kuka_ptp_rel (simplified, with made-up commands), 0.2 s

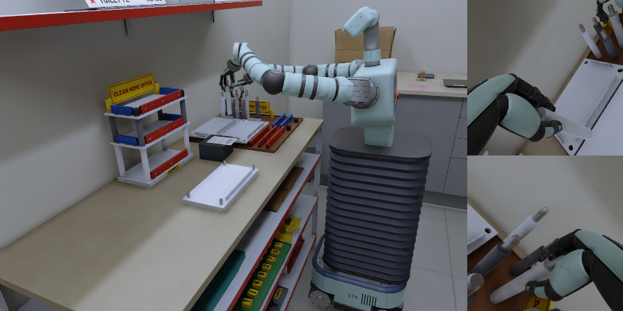R joints 83 31 -49 50 63 -70 55, 753 -155 1008, 17 0 -99, 99 0 17, 32, tips 13 17 104, 18 61 105, 4 62 105. L joints 97 49 -60 73 101 -88 56, 653 136 1127, 0 0 -100, -96 26 0, 14, tips 13 -24 104, 18 -49 105, 3 -52 105. Torso joints 241. Base. Camera -89 1594 1507, 41 -82 -40, -90 -43 -5

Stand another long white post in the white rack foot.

R: PTP_REL {A1 0.03, A2 -0.04, A3 0.00, A4 -0.06, A5 0.00, A6 0.00, A7 -0.02}
R: GRIP(21.5)
R: SET_thumb({thumb_x -0.1, thumb_y 6.2, thumb_z 0.0})
R: SET_index({index_x 0.0, index_y -6.6, index_z 0.0})
R: SET_middle({middle_x 0.0, middle_y -4.9, middle_z -0.2})
L: GRIP(0.0)
